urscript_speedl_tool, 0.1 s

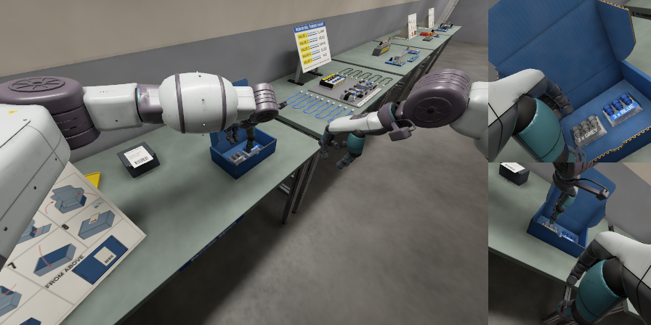R 267 376 402, 0 100 -1, -60 1 80, 16, tips 21 33 153, 23 83 155, 9 55 93. L -11 459 578, 0 100 1, 66 0 -75, 62, tips 21 -17 153, 30 -99 155, 6 -99 155. Base. Camera 586, 0 70 72, 100 0 0

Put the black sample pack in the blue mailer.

speedl(in_tool([0.000, 0.000, 0.000, 0.00, 0.00, 0.00]), a=5) # right
rq_move(222) # right
set_thumb([0.000, 0.000, 0.000]) # right
set_index([0.000, 0.000, 0.000]) # right
set_middle([0.000, 0.000, 0.000]) # right
speedl(in_tool([-0.182, 0.067, -0.028, -0.03, 0.01, 0.53]), a=5) # left
rq_move(123) # left
set_thumb([0.000, 0.000, 0.000]) # left
set_index([0.000, 0.000, 0.000]) # left
set_middle([0.000, 0.000, 0.000]) # left
set_base([0.000, 0.000, 0.00])
